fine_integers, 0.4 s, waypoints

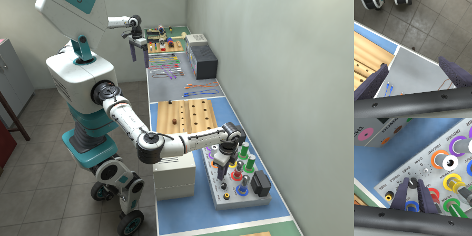R 278 -669 101, 0 0 -100, 99 13 0, 23. L 480 177 283, 0 0 -100, 0 100 0, 128. Base. Camera -259 -953 916, 52 56 -64, 72 -69 -1
27763,-66908,10103,20637,23598,-6,2292,47955,17699,28264,-13,31405,-1,12800,0,0,0

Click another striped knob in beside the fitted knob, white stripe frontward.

27846,-66869,9244,20842,23417,-7,0,47960,17696,28259,-11,31407,0,12800,0,3,-1
